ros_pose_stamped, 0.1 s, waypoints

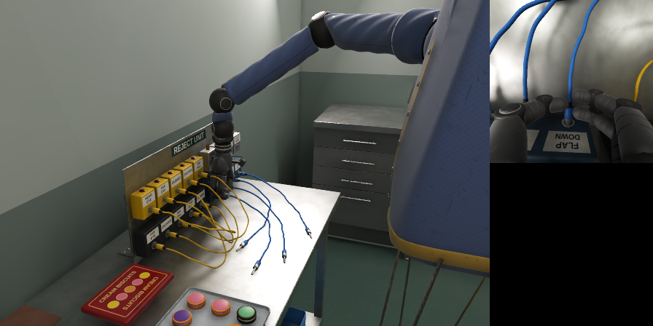R 775 -424 48, 2 1 -100, -1 100 1, 5, tips 0 -16 158, 15 9 160, -15 13 160. Base. Camera 148 821 689, 37 -86 -35, -92 -39 -2
pose: {position: {x: 0.7752, y: -0.4244, z: 0.0481}, orientation: {x: -0.004, y: 1.000, z: 0.003, w: 0.008}}
gripper: {position: 0.0053}
thumb: {thumb_x: 0.0000, thumb_y: -0.0164, thumb_z: 0.1585}
index: {index_x: 0.0152, index_y: 0.0094, index_z: 0.1603}
middle: {middle_x: -0.0152, middle_y: 0.0132, middle_z: 0.1599}
base: {forward: 0.0000, left: 0.0000, turn_left: 0.000}

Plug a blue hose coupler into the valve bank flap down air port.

pose: {position: {x: 0.7739, y: -0.4250, z: 0.0495}, orientation: {x: 0.000, y: 1.000, z: -0.002, w: 0.010}}
gripper: {position: 0.0243}
thumb: {thumb_x: 0.0000, thumb_y: -0.0235, thumb_z: 0.1588}
index: {index_x: 0.0152, index_y: 0.0235, index_z: 0.1603}
middle: {middle_x: -0.0152, middle_y: 0.0232, middle_z: 0.1599}
base: {forward: -0.0001, left: -0.0001, turn_left: -0.001}
